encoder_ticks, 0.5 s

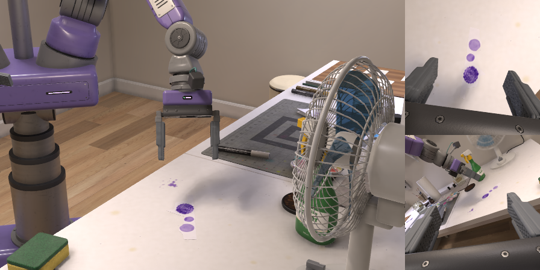R joints 11 42 -8 139 107 74 12, 404 -36 959, 52 85 -7, 78 -50 -37, 94. L joints -2 47 -35 85 45 28 112, 600 340 877, 45 -8 -89, -18 -98 0, 94. Torso joints 201. Camera 1629 141 1361, -90 20 -39, 21 98 0
2171,2524,1958,3632,3262,2894,2179,94,2028,2587,1651,3019,2563,2367,3324,94,201

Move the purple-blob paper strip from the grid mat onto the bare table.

done
